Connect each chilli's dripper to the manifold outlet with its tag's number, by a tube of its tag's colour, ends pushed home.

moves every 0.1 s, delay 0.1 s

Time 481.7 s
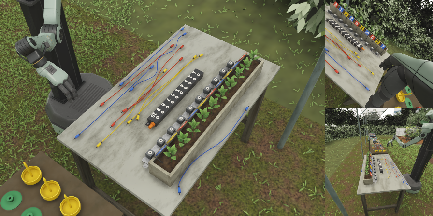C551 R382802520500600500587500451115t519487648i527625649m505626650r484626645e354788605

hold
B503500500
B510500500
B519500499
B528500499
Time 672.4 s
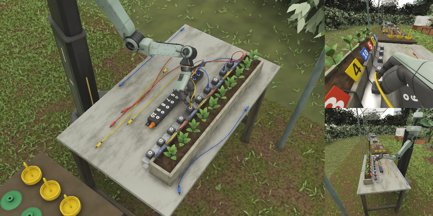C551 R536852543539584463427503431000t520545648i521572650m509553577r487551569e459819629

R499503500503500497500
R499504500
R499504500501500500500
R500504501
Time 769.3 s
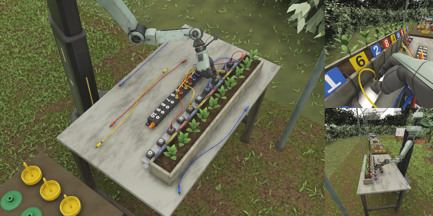C551 R575855595557581487472505404000t519544648i522568650m509554576r486551568e463820646

R500506500
hold
hold
hold
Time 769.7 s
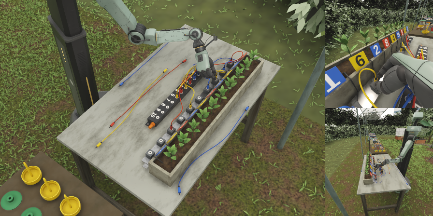C551 R575855595557581487472505404000t519544648i522568650m509554576r486551568e463820646

R501502500
R501500500
R501499500t502514495i503486495m499500502r500499502
Rt501503498i501497498m499499505r500497507
Rt500496500i499505500m500497510r500498508
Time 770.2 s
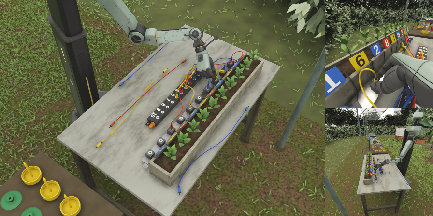C551 R575855595556582488472505404000t519543648i522568650m508554577r486551569e463820646

Rt500495500i499506500m500499511r500499507
Ri499505500m500500508r500500509
R501499500r500500508
R502495500499500503500i499500500m500501503r500500506
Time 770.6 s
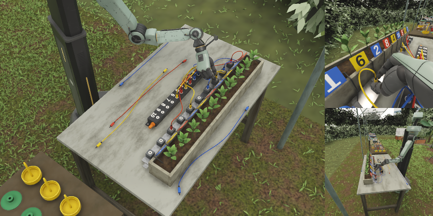C551 R575855595556582488472505404005t519539648i521574650m508552588r486548579e464819646

R502491500499500506500i500499500r500500503
R503489500499500506500i500499500m500500501r500500501
R503490500498500506500r500500499
R501493500499500504500
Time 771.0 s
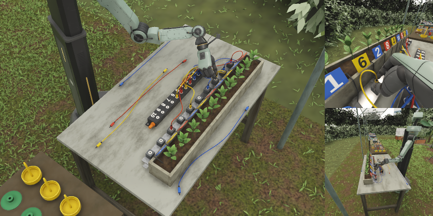C551 R576851595550585486471501404006t519538648i521574650m508553590r486548584e469816646

Rr500500497
hold
Rt500501500i500499500r500500498
Rt500504500i500495500
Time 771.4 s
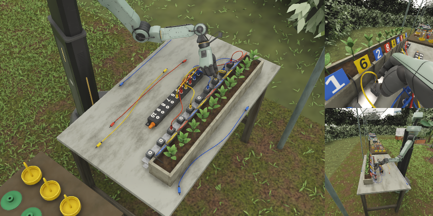C551 R576850595548587486471500404005t519538648i521573650m508552590r486548581e469816646

hold
Rt500504500i500495500
Rt500503500i500497500
Rt500501500i500497499m500500499
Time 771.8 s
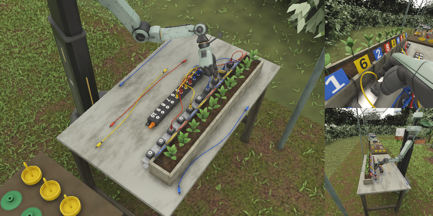C551 R576850595548587486471500404000t519543648i522568650m508552590r486548580e469816646

Rt501507498i502491497m500500497r500500497
Rt501512496i502487495m500499496r500500496
Rt501513496i502487496m500500496
R500502500t501513496i502487496m500500496r500500496
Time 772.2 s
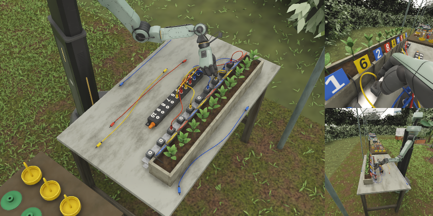C551 R576850595548587486471500404000t520545648i522565649m508552586r486548577e469816646

R500505500m500500496
R500507500t501512497i502489496m500500496r500500497
R499510501t501510497i502491497m500500496r500501497
R499512501t500508498i501493498m500500496r500501497
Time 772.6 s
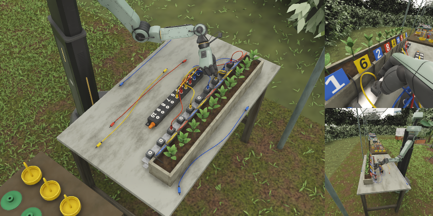C551 R576851595549586485471500404000t520544648i523564650m508552581r486549573e469816646

R499514500t500506498i501494498m500500496r500501497
R499515500t499505499i500496499m500501497r500501497
R499516501t498504499i500497499m500501500r500501499
R499516501t498504499m500501502r500500501
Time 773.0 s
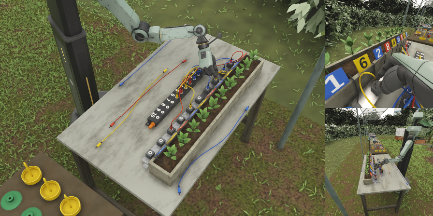C551 R576851595550585485471500404000t522544649i523564650m508553578r486550570e469816646

Rt498503499i500498499m500500503r500500502
Rm500500504r500499503
hold
R499516501t498506499i500495499m500500501
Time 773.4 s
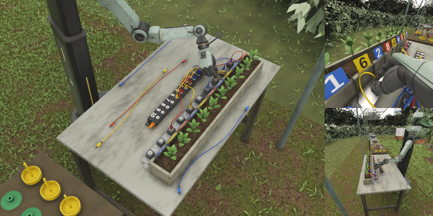C551 R576852595550585485471500404000t522544648i523565649m508553582r486549573e469816646

R497518501
R496519501r500500499
R497520500
R501516499t498507498m500500499r500501498
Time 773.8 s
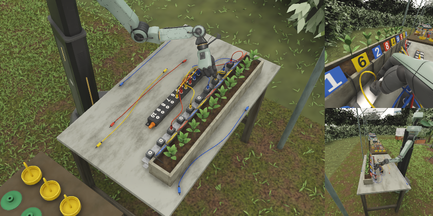C551 R575853595550585485471500404000t522543649i522564650m508553581r486549572e468817646

R502516500t498506499i501496499
Rt498505499i500497499
R502516501t498504499i500498499m500500501r500499501
R502516502t498503499m500500502r500499503
R501516501i500498500m500500503r500499504
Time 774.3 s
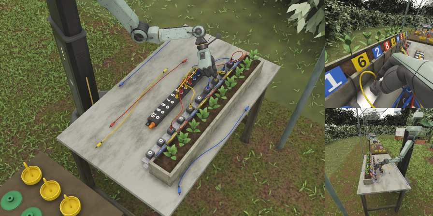C551 R575853595550586485471500404000t522544649i522565650m508553581r486550572e468817646

Ri500498500m500500504
R501516500r500500502
hold
Rm500500501r500500501
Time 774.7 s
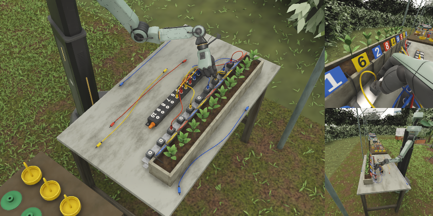C551 R575853595550585485471500404000t522543649i522565650m508553585r486549576e468817646

Rt498502500m500500501r500499501
R501515500i500499500m500500502r500499502
R502508500
R503502500
R503500500
R502500500m500500501
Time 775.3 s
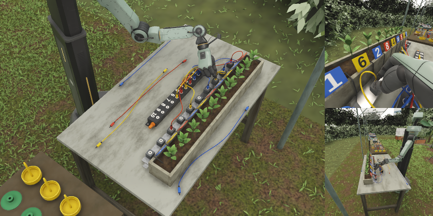C551 R575852595548586485471500404000t520543649i522566651m508552587r486548577e469816646

R502500500t499501499i500500499r500500501
Rt500498499i500504499m500500502r500500502
Rt500496499i499507499m500500502
Rt500495500i499507500
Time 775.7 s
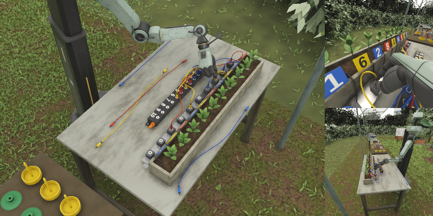C551 R576852595548587486471500404000t519543648i522568650m508552588r486548579e469816646

Rm499500502r500500501
R498499501
R490493505
R481485510m500501500
